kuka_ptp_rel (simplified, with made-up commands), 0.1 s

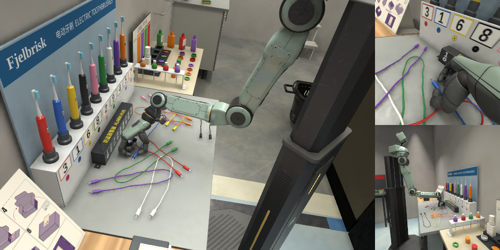R joints -28 7 79 39 -69 -40, 421 351 0, -31 15 -94, 42 91 0, 11, tips 22 35 129, 24 78 130, 8 52 90, -13 48 79. Torso joints 754. Base. Camera -314 815 844, 55 -58 -60, -66 -75 11

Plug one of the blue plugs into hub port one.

GRIP(11.1)
